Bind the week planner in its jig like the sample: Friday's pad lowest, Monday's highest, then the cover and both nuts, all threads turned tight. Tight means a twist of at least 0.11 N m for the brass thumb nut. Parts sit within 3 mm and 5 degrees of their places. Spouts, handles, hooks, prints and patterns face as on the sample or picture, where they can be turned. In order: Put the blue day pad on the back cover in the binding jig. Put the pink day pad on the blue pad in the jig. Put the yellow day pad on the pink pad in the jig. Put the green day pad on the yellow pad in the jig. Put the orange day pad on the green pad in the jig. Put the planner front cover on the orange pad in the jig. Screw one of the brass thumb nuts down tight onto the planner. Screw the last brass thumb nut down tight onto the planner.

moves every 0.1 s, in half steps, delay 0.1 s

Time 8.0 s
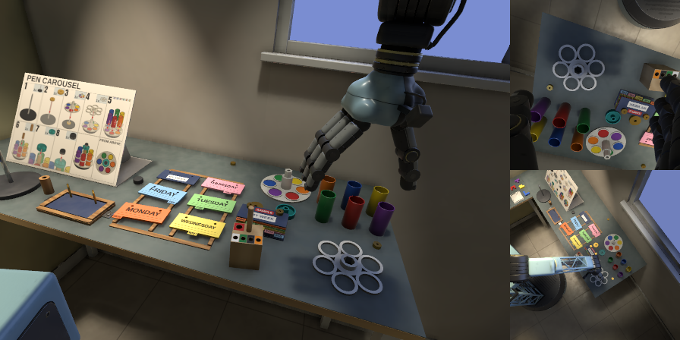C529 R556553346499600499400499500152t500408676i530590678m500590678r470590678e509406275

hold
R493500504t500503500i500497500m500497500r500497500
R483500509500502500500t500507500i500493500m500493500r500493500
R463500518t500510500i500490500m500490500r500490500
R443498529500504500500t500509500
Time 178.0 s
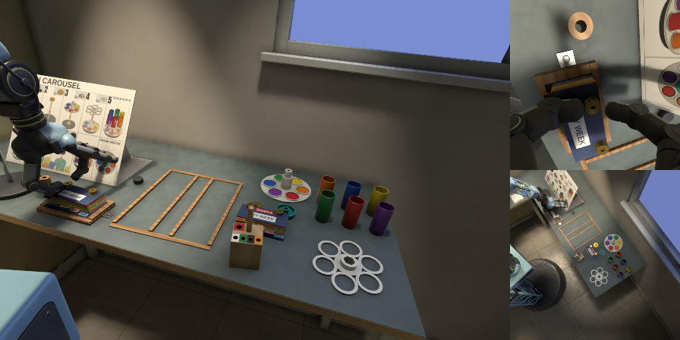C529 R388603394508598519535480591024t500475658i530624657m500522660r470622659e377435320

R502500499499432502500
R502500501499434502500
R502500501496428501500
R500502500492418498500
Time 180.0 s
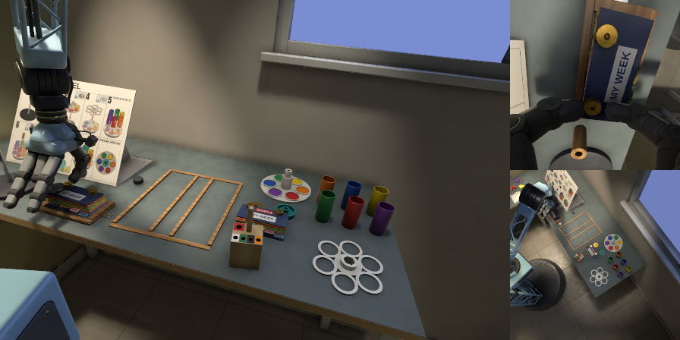C529 R388603393500600491505491401024t500475658i530624657m500522660r470622659e441442352

R500500500500404500500
R498500499501418498500
R500500500501442498500
R501500498500472500500
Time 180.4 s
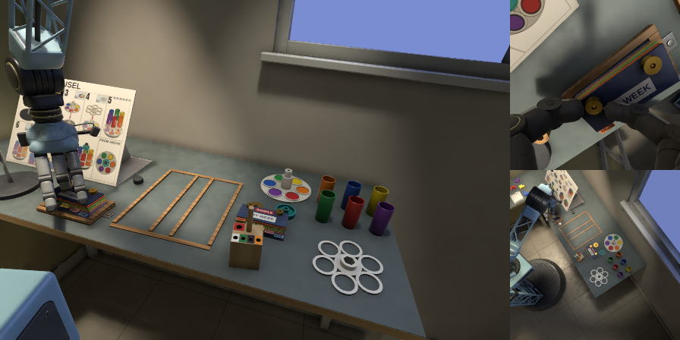C529 R388603393506600493565491425024t500475658i530624657m500522660r470622659e445445354

hold
R500500500
hold
R500500500t500503500m500498500r500503498
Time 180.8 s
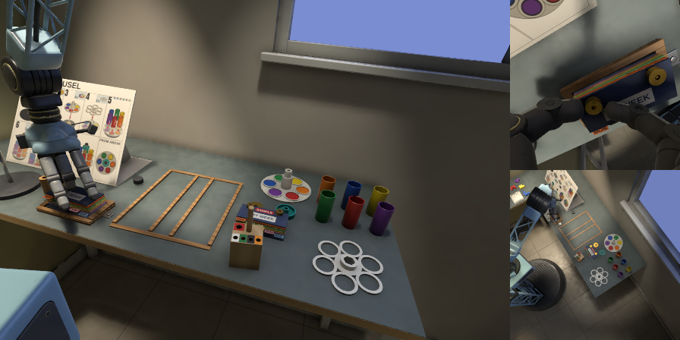C529 R388603393506600493570491430024t500475658i530624657m500522660r470622659e446446354

R502502501t500505500m500495500
R504504501t500505500e507506504
Rt500504500m500495500e508506502
Rt500499500m500499500
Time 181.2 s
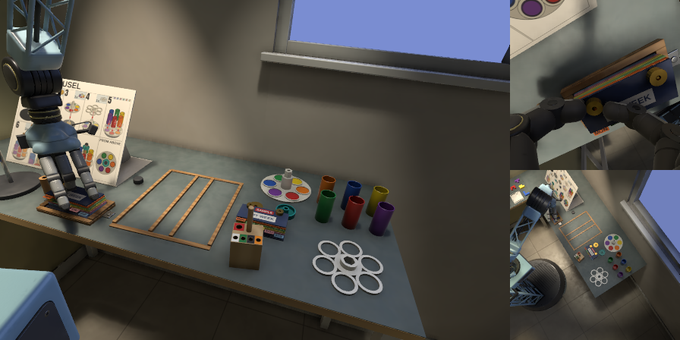C529 R388604393506600493570491429017t500478658i530624657m500519660r470624657e447446355

R501500498t500500499i500496504m500498498r500496504
R501500498500510500500i500493506r500493506e507504504
R500502500500534500500t500502499i500493506m500497499r500493506e508504502
R500502500500560500500i500495504r500495504
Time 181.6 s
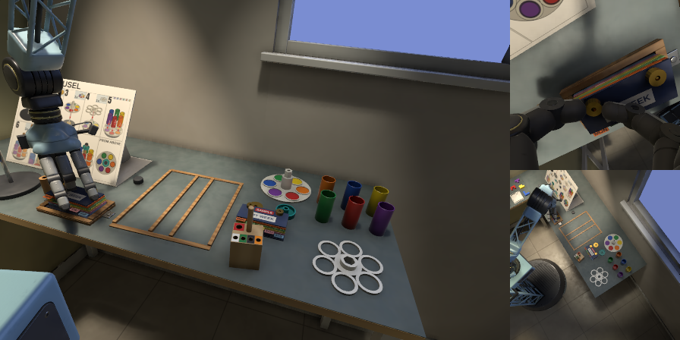C529 R388604393506600493566491425017t500477657i530620661m500518659r470620661e447447355

R501500498500584500500i500494504r500494504
R501500498499600502500i500495504r500495504
R500500500499604502500i500495504r500495504
R500500500499604502500i500495503r500495503
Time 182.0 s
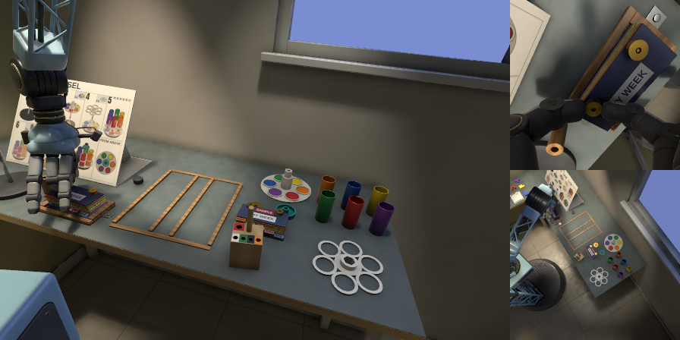C529 R388604393500600491507491401017t500478657i530614666m500517659r470614666e443443353

R500500500500604500500i500499501r500499501
R500500500500604500500
R500500500499604502500i500499500r500499500
R500500500499604502500i500502498r500502498
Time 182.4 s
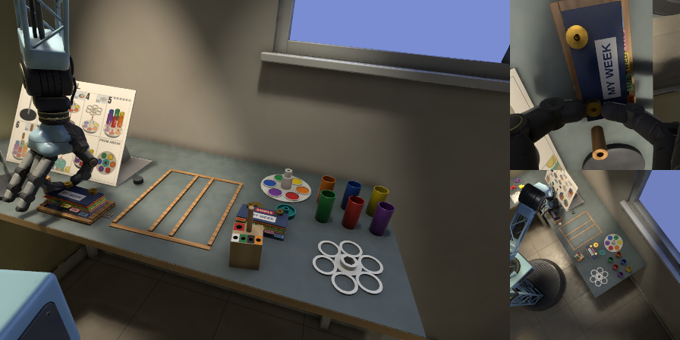C529 R388604393494600493435491424017t500477657i530613667m500517660r470613667e436438349

R500500500499604502500
R500500500500602500500i500499501r500499501
R502500501500602500500e435480474
R499500502500604500500
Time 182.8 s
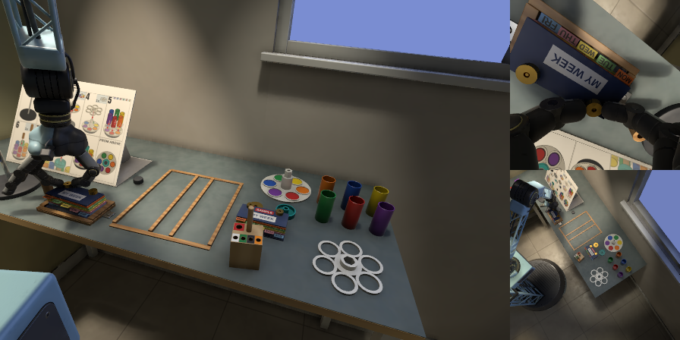C529 R388604393491600499401491491017t500478657i530612667m500518660r470612667e425434344

R499500502500604500500i500499500r500499500
R500500500501604502500
R500500500506602508500
R502500501510600509500i500499500r500499500
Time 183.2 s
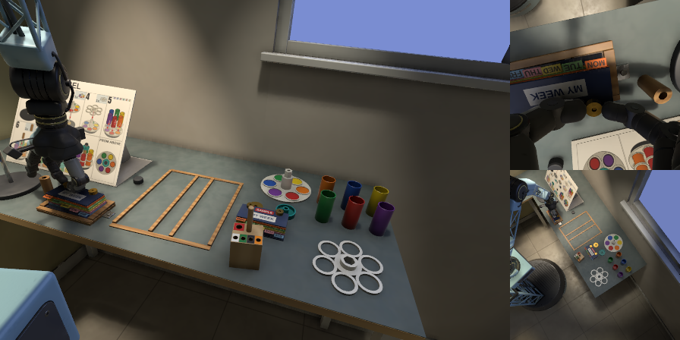C529 R388604393492599507424489564017t500478657i530610668m500518660r470610668e412431338

R502502499512596508500
R499502498511590505500
R498502499508580502500
R498504499502572499500
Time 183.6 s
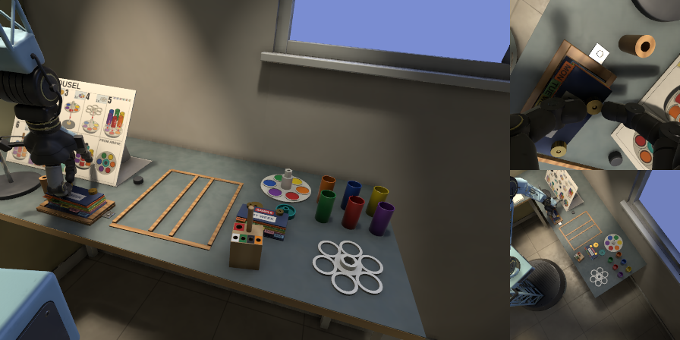C529 R388603394496598519484481597016t500479657i530609668m500517660r470609668e397431331

R496504499501570498500
R496504501500570500500
R496504501502570501500e394542450
R498504499501572498500
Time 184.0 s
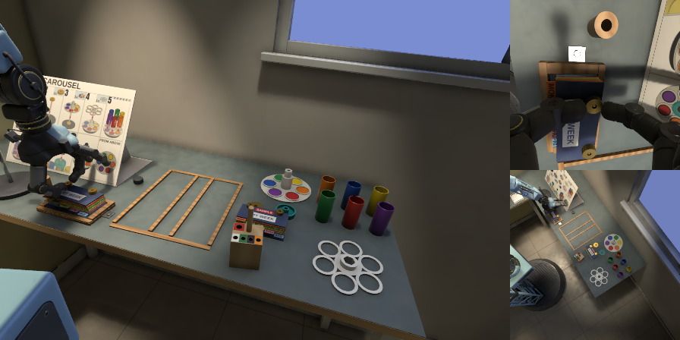C529 R389603394506598518535481592016t500478657i530609668m500517660r470609668e377436321

R498504501498582499500
R498504501494590505500t500502500i500501500r500501500
R500504500493596510500
R502504499492600512500
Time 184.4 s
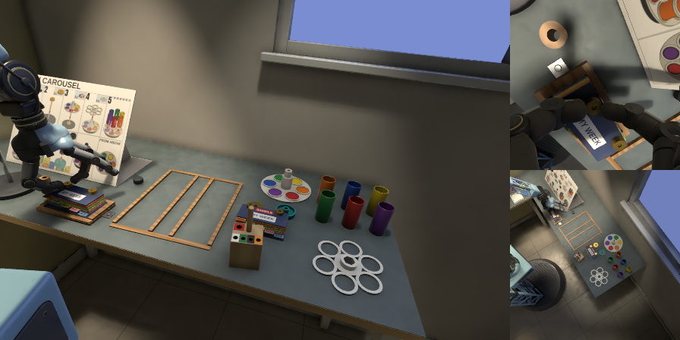C529 R388603394513599509583484553015t500478657i530610668m500517659r470610668e360448314

R502504499495598511500
R502504499498594506500
R501504498499590504500
R501504496498590501500e472542496
